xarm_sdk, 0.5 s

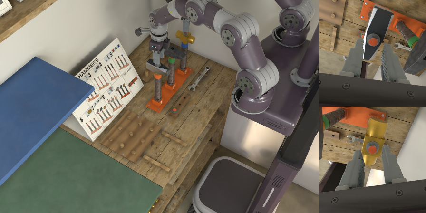R 526 -214 321, 0 0 -100, 41 -91 0, 32. L 525 37 321, 0 0 -100, 15 -99 0, 32. Base. Camera -85 1026 1452, 32 -53 -79, -85 -53 1
right.set_servo_cartesian([526.3, -213.8, 320.5, 180.0, 0.2, 23.9])
right.set_gripper_position(288)
left.set_servo_cartesian([525.2, 36.7, 320.7, 179.9, -0.2, 8.7])
left.set_gripper_position(288)
base.move(0.0, 0.0, 0.0)

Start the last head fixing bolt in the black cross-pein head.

right.set_servo_cartesian([491.5, -176.6, 342.5, 179.6, 0.3, 46.8])
left.set_servo_cartesian([525.6, 89.3, 329.4, 179.7, -0.2, 18.7])
base.move(0.0, -0.1, 0.0)
